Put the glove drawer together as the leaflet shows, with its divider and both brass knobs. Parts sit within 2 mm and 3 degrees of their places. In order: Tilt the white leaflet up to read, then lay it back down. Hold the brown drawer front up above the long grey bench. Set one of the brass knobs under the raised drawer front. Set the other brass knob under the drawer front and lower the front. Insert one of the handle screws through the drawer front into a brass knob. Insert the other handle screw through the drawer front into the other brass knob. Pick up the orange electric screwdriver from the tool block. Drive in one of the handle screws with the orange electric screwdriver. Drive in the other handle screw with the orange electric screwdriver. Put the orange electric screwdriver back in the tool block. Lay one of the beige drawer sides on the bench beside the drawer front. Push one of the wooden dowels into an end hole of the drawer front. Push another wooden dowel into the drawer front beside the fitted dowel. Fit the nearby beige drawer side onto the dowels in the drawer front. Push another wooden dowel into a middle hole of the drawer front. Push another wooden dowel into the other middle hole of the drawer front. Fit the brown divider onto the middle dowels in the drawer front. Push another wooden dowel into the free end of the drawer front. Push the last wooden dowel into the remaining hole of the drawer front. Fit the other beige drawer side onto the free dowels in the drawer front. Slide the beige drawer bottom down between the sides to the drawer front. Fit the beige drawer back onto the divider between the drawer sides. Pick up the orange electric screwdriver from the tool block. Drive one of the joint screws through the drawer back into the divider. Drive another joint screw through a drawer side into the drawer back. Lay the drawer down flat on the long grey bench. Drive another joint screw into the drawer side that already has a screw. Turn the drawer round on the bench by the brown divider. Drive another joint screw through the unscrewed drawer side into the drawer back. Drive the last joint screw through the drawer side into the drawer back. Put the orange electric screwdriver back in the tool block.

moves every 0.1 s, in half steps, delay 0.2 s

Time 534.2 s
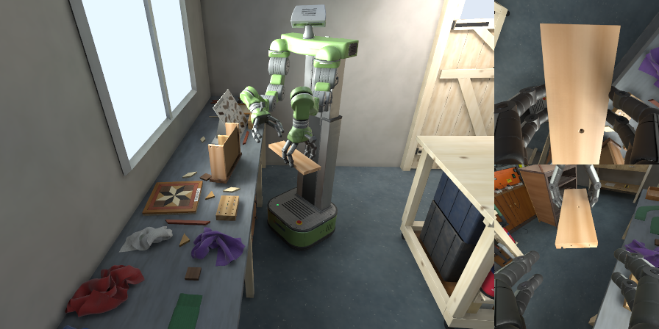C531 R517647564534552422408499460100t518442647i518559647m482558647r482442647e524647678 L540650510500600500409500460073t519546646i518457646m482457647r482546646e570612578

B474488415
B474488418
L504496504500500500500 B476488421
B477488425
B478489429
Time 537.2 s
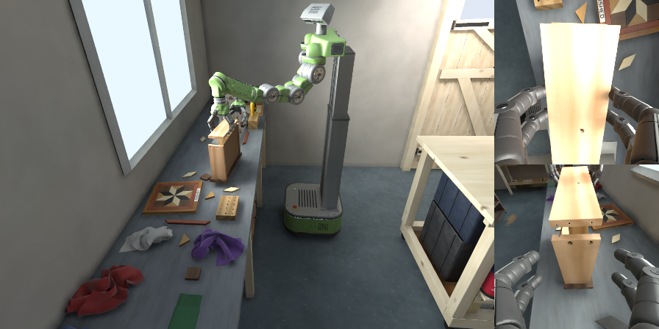C531 R474669662478552417403499525100t518442647i518559647m482558647r482442647e554655749 L459657604498600495403499524073t519546646i518457646m482457647r482546646e525622642

hold
R498506486 L503502503
R494514473501498499500 L501506501
R494518467 L500510500
R494516470 L501508499501500499500
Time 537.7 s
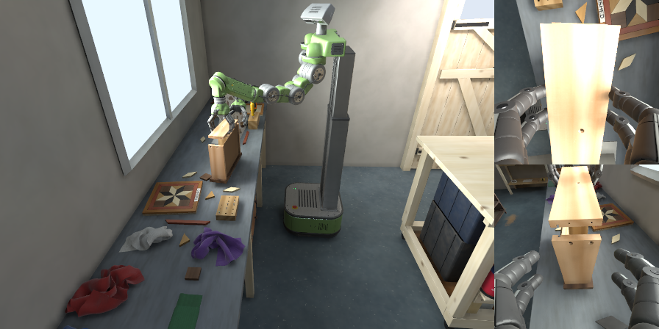C531 R473669661478552417403499525100t518442647i518559647m482558647r482442647e554655748 L459657604498600495403499524073t519546646i518457646m482457647r482546646e525622642

R497516473
R498514477
R499508487
L504496504
hold
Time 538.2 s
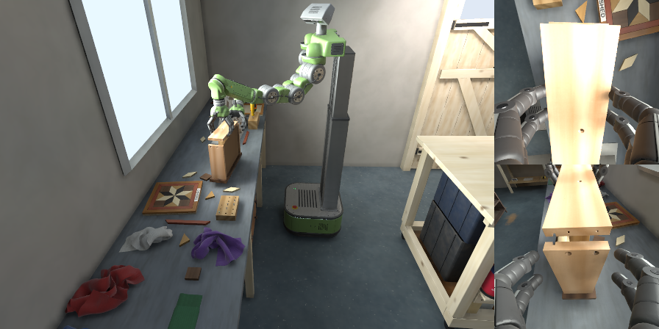C531 R471674652480553418403500524100t518442647i518559647m482558647r482442647e550652744 L459660603498600496403499524073t519546646i518457646m482457647r482546646e524623641

hold
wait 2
Rt500505500i500495500m500495500r500505500
Rt500511500i500490500m500489500r500511500
Rt500511500i500489500m500488500r500512500
Rt500501500i500496500m500495500r500505500
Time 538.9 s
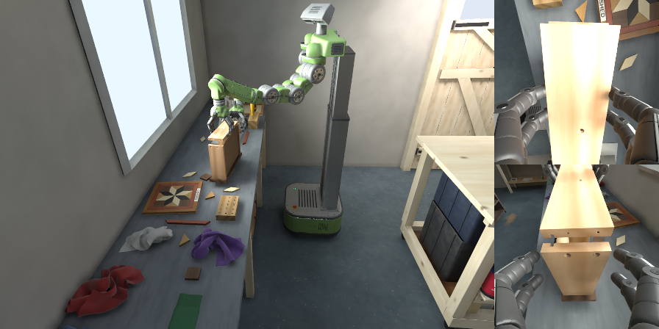C531 R471675652479553418403499524095t518445647i518556647m482556647r482444647e550652743 L459660604498600496403499524073t519546646i518457646m482457647r482546646e524623641

Rt500513499i500476498m500476498r500524498
Rt500497500i500497500m500498500r500502500
Rt500498500i500496500m500497500r500504500
Rt500515499i500476496m500482496r500518496
Rt500526497i500463492m500465491r500534491
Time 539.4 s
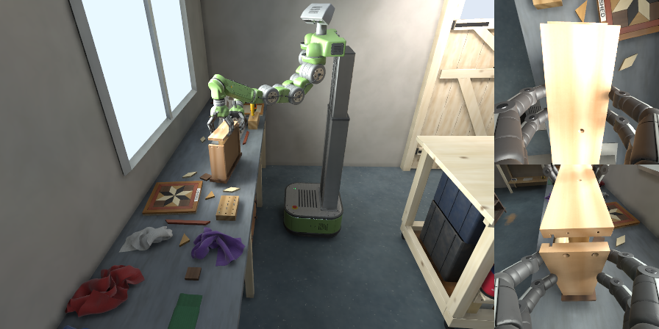C531 R471675652479553418403499524078t518451647i518545647m482539647r482462647e550652743 L459660604498600496403499524073t519546646i518457646m482457647r482546646e524623641

Rt500518499i500475496m500479496r500520496
Rt500518498i500477496m500495499r500505499
Rt500514499i500482498m500509504r500491504
Rt500511500i500486499m500512504r500488504
Rt500509500i500488499m500512503r500488503
